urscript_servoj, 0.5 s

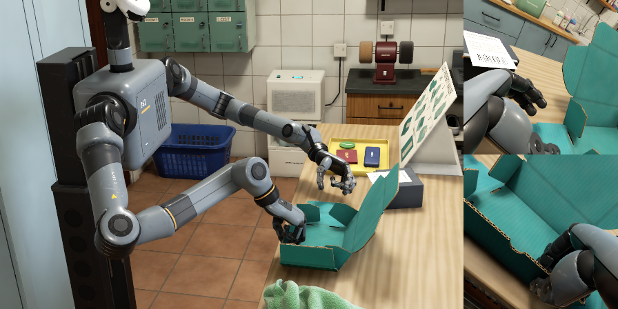R joints 22 50 -41 122 27 -78 53, 524 -160 877, -10 0 -100, 99 8 -10, 0, tips 16 39 122, 24 53 124, 6 52 124, -14 42 57. L joints 23 52 -36 102 85 -26 44, 615 107 909, -3 -89 -45, -100 0 6, 52, tips 17 -13 123, 27 -81 124, 6 -81 124, -13 -40 67. Torso joints 658. Base. Camera 747 -1455 1688, -24 89 -39, 97 24 -5
servoj([0.3756, 0.8722, -0.7121, 2.1355, 0.4797, -1.3651, 0.9279]) # right
rq_move(255) # right
set_thumb([0.016, 0.039, 0.122]) # right
set_index([0.024, 0.053, 0.124]) # right
set_middle([0.006, 0.052, 0.124]) # right
set_ring([-0.014, 0.042, 0.057]) # right
servoj([0.4049, 0.9090, -0.6226, 1.7755, 1.4778, -0.4535, 0.7733]) # left
rq_move(118) # left
set_thumb([0.017, -0.013, 0.123]) # left
set_index([0.027, -0.081, 0.124]) # left
set_middle([0.006, -0.081, 0.124]) # left
set_ring([-0.013, -0.040, 0.067]) # left
set_torso([0.658])
set_base([0.000, 0.000, 0.0000])

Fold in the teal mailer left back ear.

servoj([0.4336, 0.7820, -0.7768, 2.0962, 0.4270, -1.4254, 0.9857]) # right
set_thumb([0.021, 0.069, 0.107]) # right
set_index([0.023, 0.038, 0.117]) # right
set_middle([0.006, 0.037, 0.115]) # right
set_ring([-0.013, 0.042, 0.056]) # right
servoj([0.4084, 0.9069, -0.6197, 1.7673, 1.5011, -0.4641, 0.7555]) # left
rq_move(117) # left
set_thumb([0.016, -0.012, 0.124]) # left
set_index([0.026, -0.081, 0.124]) # left
set_base([0.000, 0.000, 0.0001])
